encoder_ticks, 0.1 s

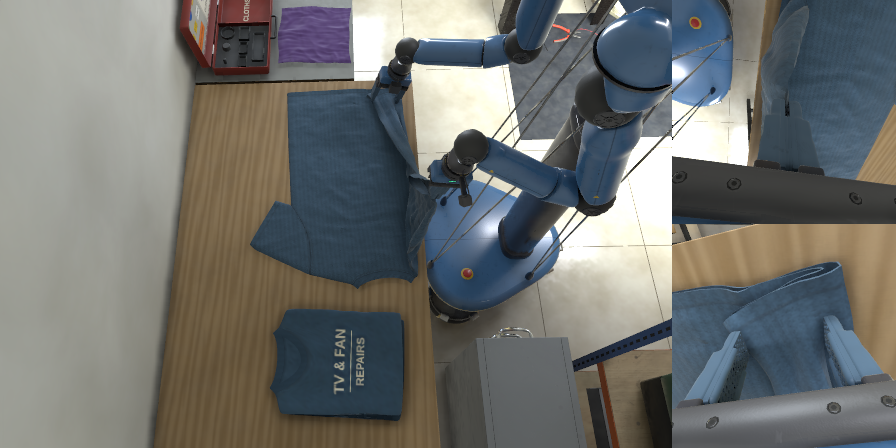R joints 15 -8 86 4 -64 -106, 412 -289 27, 25 0 -97, -97 0 -25, 70. L joints -13 -23 139 -3 -105 -78, 313 172 249, 20 0 -98, 98 0 20, 2. Torso joints 845. Base. Camera 535 788 1499, 3 -39 -92, -100 1 -3
2216,1954,3030,2094,1315,838,70,1897,1786,3632,2014,856,1165,2,845,0,0,2048

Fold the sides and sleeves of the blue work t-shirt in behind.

2209,1978,3005,2094,1319,846,70,1897,1786,3632,2013,856,1165,0,845,-12,0,2048
